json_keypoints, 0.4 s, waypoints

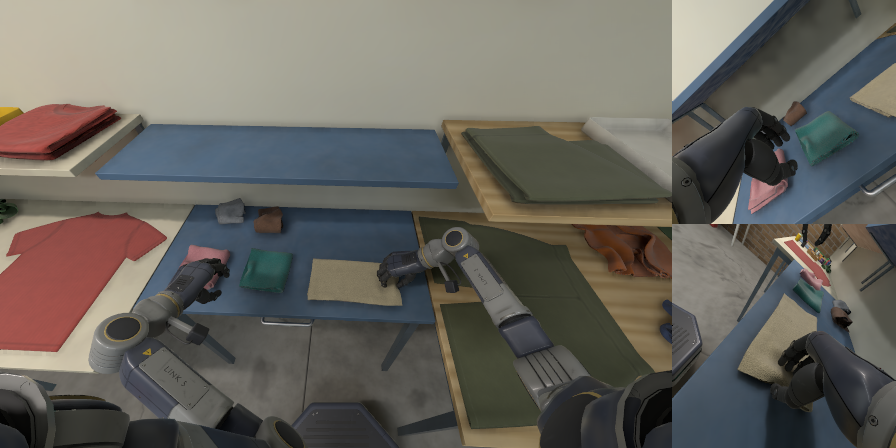R 479 -172 818, 1 11 -99, 7 99 11, 29, tips 15 24 125, 21 69 125, 4 68 125, -13 64 122, -28 67 109. L 414 287 942, 39 -8 -92, -90 19 -40, 30, tips 15 -24 124, 21 -70 125, 4 -69 125, -12 -70 121, -27 -71 109. Base. Head 0 48. Camera 111 0 1501, 67 0 -75, 0 -100 0
{"right": {"points": [478.2, -185.5, 937.0, 477.7, -196.8, 815.1, 481.2, -148.2, 820.4], "thumb": [15.1, 24.2, 124.5], "index": [20.9, 68.9, 125.2], "middle": [4.2, 67.7, 125.4], "ring": [-12.8, 64.2, 122.0], "little": [-27.6, 67.2, 109.1]}, "left": {"points": [366.3, 297.2, 1052.0, 391.0, 292.0, 932.0, 436.1, 282.6, 952.3], "thumb": [15.2, -24.1, 124.0], "index": [21.4, -69.6, 124.9], "middle": [4.0, -69.3, 125.3], "ring": [-12.3, -70.0, 121.5], "little": [-27.4, -71.4, 108.7]}, "base": [0.0, 0.0, 0.000], "head": [-0.001, 0.839]}

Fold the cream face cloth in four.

{"right": {"points": [478.5, -183.1, 935.4, 478.2, -187.4, 814.2, 480.7, -152.9, 818.0], "thumb": [15.2, 32.4, 124.5], "index": [20.8, 61.7, 125.3], "middle": [4.2, 60.3, 125.5], "ring": [-12.8, 54.2, 121.2], "little": [-27.6, 58.8, 109.1]}, "left": {"points": [366.5, 297.1, 1051.9, 391.3, 291.9, 932.0, 436.3, 282.5, 952.2], "thumb": [15.0, -23.5, 124.1], "index": [21.0, -70.1, 124.9], "middle": [4.0, -70.0, 125.2], "little": [-27.3, -71.5, 108.7]}, "base": [0.1, 0.0, 0.000], "head": [-0.003, 0.841]}
